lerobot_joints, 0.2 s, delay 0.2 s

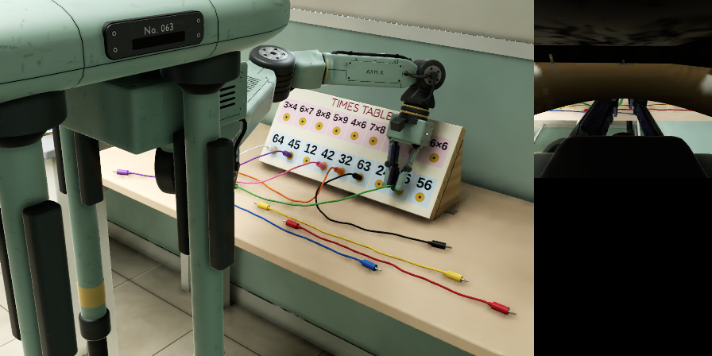R joints -27 100 99 67 -116 -101 -40, 776 -72 82, -34 0 -94, 0 -100 0, 13. Torso joints 615. Base. Camera -395 -631 636, 72 57 -40, 63 -77 3
{"j1.pos": -26.7, "j2.pos": 100.3, "j3.pos": 99.2, "j4.pos": 67.1, "j5.pos": -115.7, "j6.pos": -100.9, "j7.pos": -40.1, "grip.pos": 11, "t1.pos": 614.8, "forward.pos": 0.0, "left.pos": 0.0, "turn_left.pos": 0.0}

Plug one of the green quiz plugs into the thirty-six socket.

{"j1.pos": -24.7, "j2.pos": 99.2, "j3.pos": 99.7, "j4.pos": 62.9, "j5.pos": -114.5, "j6.pos": -101.1, "j7.pos": -38.0, "grip.pos": 0, "t1.pos": 614.6, "forward.pos": 0.1, "left.pos": 0.0, "turn_left.pos": 0.0}
